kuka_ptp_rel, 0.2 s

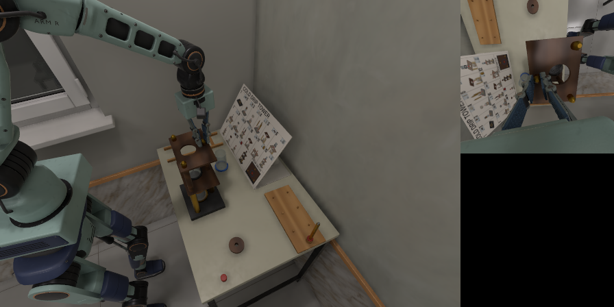R joints 6 27 28 104 -16 53 -82, 486 130 341, 0 0 -100, -94 -35 0, 17. Torso joints 441. Base. Camera 472 -429 874, 12 66 -74, 97 -23 -4

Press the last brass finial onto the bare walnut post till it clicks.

PTP_REL {A1 0.16, A2 -0.07, A3 0.07, A4 -0.06, A5 0.12, A6 0.33, A7 -0.26}
GRIP(57.0)
